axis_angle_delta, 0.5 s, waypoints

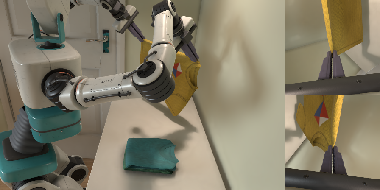R 559 -261 348, 70 6 -71, 71 6 71, 4. L 528 91 348, 71 6 -71, -70 -6 -71, 4. Base. Camera -103 -908 630, 49 75 -45, 85 -53 5

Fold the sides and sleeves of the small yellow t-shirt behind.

right position: 2.1 5.0 0.1; rotation: 0.09 -0.42 0.90 0.3; gripper: 0.0
left position: -1.0 4.6 0.1; rotation: 0.07 0.05 1.00 5.1; gripper: 0.6
base: 0.0 0.0 -4.5
